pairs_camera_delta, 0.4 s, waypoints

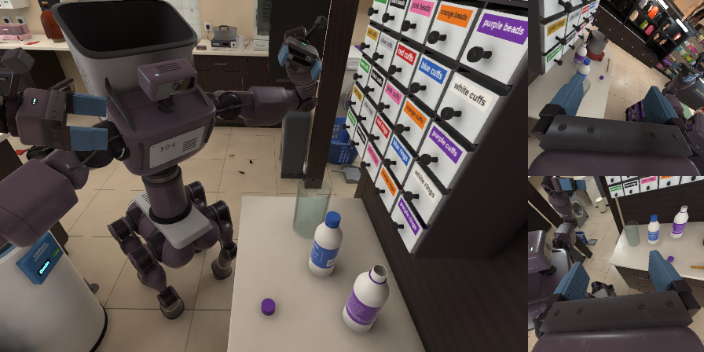R -294 -97 483, 85 0 52, 39 67 -63, 94. L 104 -313 765, -2 74 -67, -92 -28 -29, 94. Camera 663, 3 -79 -61

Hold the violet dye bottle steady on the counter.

R: position x=+134 y=+100 z=+8 rotation rx=+9.1 ry=+7.0 rz=+11.0 | L: position x=-85 y=+2 z=-85 rotation rx=+2.3 ry=+14.2 rz=+21.2
